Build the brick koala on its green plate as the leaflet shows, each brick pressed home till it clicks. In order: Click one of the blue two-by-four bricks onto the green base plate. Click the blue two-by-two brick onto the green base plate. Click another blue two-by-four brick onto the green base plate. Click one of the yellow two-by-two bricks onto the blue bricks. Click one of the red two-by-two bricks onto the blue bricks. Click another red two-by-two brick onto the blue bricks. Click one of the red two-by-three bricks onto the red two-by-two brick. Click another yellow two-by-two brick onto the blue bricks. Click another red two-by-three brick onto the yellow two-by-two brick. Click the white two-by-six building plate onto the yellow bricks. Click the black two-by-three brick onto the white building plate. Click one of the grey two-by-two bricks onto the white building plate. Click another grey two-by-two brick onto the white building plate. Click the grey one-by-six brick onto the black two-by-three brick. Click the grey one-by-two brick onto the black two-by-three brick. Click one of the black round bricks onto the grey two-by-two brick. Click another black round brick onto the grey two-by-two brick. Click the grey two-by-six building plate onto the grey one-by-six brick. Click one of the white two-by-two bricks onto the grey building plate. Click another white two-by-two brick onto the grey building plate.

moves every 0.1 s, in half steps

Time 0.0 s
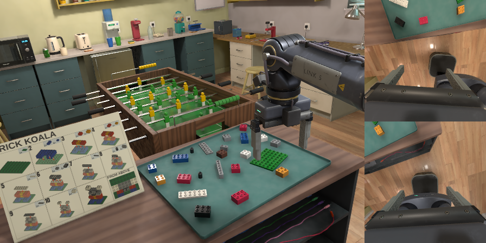C524 R638596422500600500596500526110e668544350 L544593398500600500596500526110e573543326

R503498497 L503498497
L490494496501500501500
L467490494504500501500
L438484490511502505500
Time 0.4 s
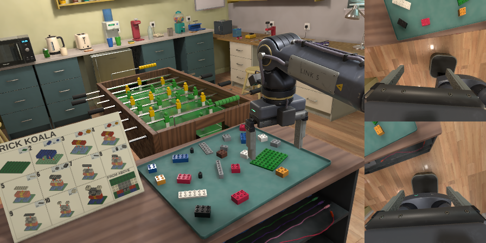C524 R638596422500600500596500526110e668544350 L539592397500600502597500526110e573543326

L413480489523504508500
L401474488533506512500
L399474489534506513500
R503500500 L398472491536506515500
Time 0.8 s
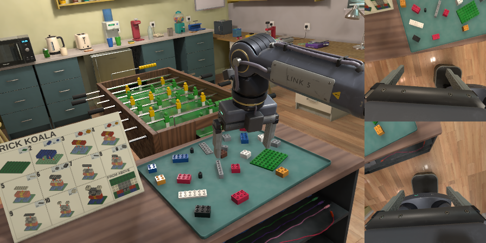C524 R638596422500600500596500526110e668544350 L519587395492597524597502522110e574543323

L399472492536506515500
L399472489536504515500
L402472489536504515500
L399470489536506515500
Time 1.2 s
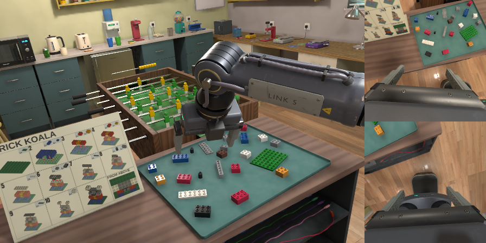C524 R638596422500600500596500526110e668544350 L497581393485586548598506520110e573543325

L402470489536506515500
L405470489534504513500
L404470488531504513500
L419476489523504511500
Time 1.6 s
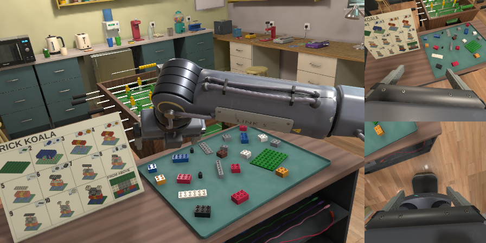C524 R638596422500600500596500526110e668544350 L479576392480573565598510518110e565546332

L439482491514502505500
L469488495
L490494499501500501500
L501496499
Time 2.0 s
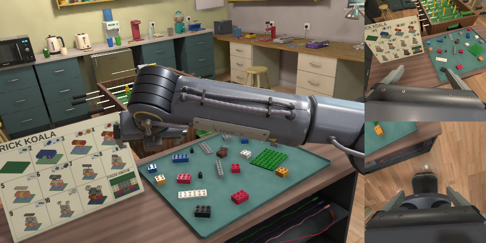C524 R638596422500600500596500526110e668544350 L470574390479569570598512518110e557551336

hold
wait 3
L506494497
hold
hold
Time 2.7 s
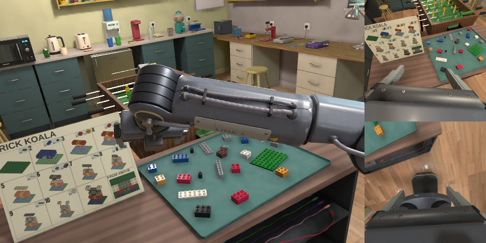C524 R638596422500600500596500526110e668544350 L470574390479569570598512518110e558550336

hold
R503498497 L503496500
R503490497e500490500 L503488500e499492501
R504476498e500476500 L504476498e499478501
R503460500e500464500 L504460498e499464501
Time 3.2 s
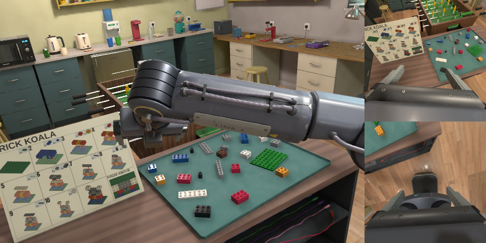C524 R638593422500600500596500526110e669542350 L470571390479569570598512518110e558548336

R503450500e499458501 L504448498e496462502
R501446499e499458501 L503444497e494460503
R503452497e500458500 L503452497e496460502
R503458497e500458500 L503458500e497458500
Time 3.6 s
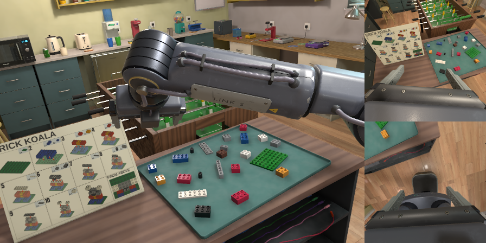C524 R638583422500600500596500526110e669533350 L470561390479569570598512518110e557540336

R504458498e500458500 L503456500e497458500
R503458500e497458500 L503456497e499458501
R503456500e497458500 L503456497e499458501
R503458497e499458499 L504456498e499458501
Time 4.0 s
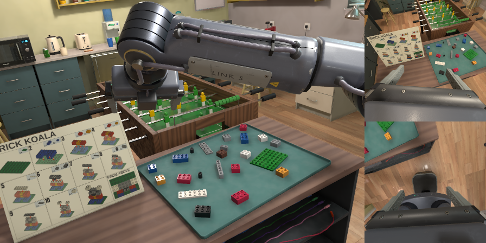C524 R638575422500600500596500526110e668524350 L470553390479569570598512518110e557531336

R503460497e499456499 L504458498e500456500
R503470497e499458499 L504468498e501456499
Re499474499 Le501474499
hold
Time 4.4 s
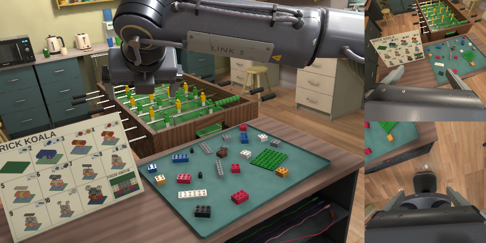C524 R638568422500600500596500526110e668516350 L470546390479569570598512518110e558523336

hold
R503496500
hold
R504498498
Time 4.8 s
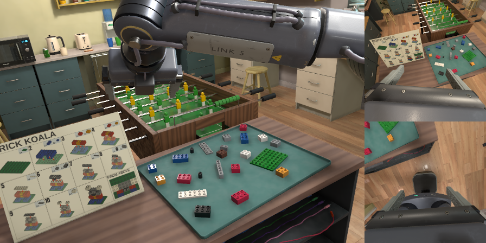C524 R638568422500600500596500526110e668516350 L470546390479569570598512518110e558523336

B504503494
B512508481
B522514466
B531519453
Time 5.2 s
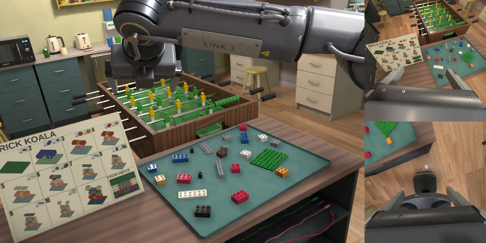C524 R639568425500600500598500521110e665516353 L470546402482568571598512513110e554523344

B538523442
B545526432
B549529426
B550529424
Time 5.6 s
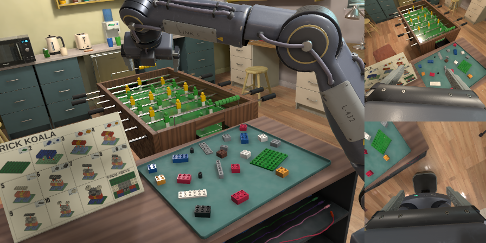C524 R642568440500600500600500506110e655516365 L471546444494569573599512497110e544523377

B550529424
B547527428
B544526433
B537522444
